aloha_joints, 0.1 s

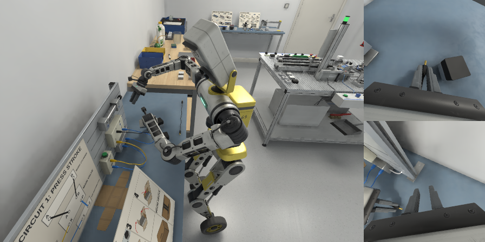R joints 84 86 -90 106 -86 47 -11, 480 -374 156, 54 29 -79, 48 -88 0, 24. L joints 55 -8 -78 71 -117 54 -18, 390 -247 33, 2 -65 -76, -100 -3 0, 12. Torso joints 400. Base. Camera 374 718 834, -17 -76 -62, -98 20 2
[0.958, -0.140, -1.356, 1.240, -2.046, 0.942, -0.308, 0.11, 1.469, 1.494, -1.572, 1.855, -1.497, 0.821, -0.186, 0.22, 0.400, 0.000, 0.000, 0.000]

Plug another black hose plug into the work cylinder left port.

[0.997, -0.064, -1.328, 1.421, -2.121, 1.012, -0.094, 0.00, 1.469, 1.494, -1.572, 1.855, -1.498, 0.822, -0.185, 0.22, 0.400, 0.000, 0.000, 0.000]
